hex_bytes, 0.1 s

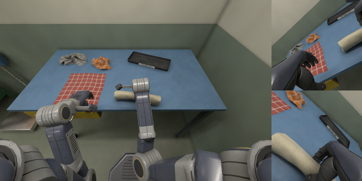R 6 538 398, 0 100 2, -1 -2 100, 40, tips 20 2 124, 22 59 127, 4 55 129, -13 52 123, -28 48 109. L -248 485 285, -1 99 17, 8 17 -98, 60, tips 15 -9 124, 21 -84 125, 4 -84 125, -13 -85 121, -28 -87 109. Base. Head 0 52. Camera 1463, 0 79 61, 100 0 0

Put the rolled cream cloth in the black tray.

7FC8067FE800800800BED80080080080080080080080080080080080080080080080080080080080080060A800800800800800800800800800800800800800800800800800800800800
